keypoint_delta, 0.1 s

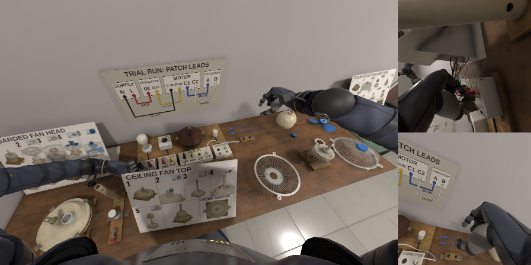R 251 340 412, -26 92 30, 1 -31 95, 14, tips 15 26 125, 15 68 126, 7 43 74, -10 40 66, -21 40 59. L -308 632 311, 51 55 66, -82 7 57, 0, tips 15 -37 123, 16 -57 125, 7 -45 63, -10 -43 56, -22 -42 51. Base. Head 0 50. Camera 712, 0 76 64, 100 0 0

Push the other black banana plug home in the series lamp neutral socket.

R499500501501502496501499504t500500500i500500500m500500500r500500500l500500499 L497508502500502500500502500t507465481i508536479m500500500r500501500l501500500 B500500500 E500500
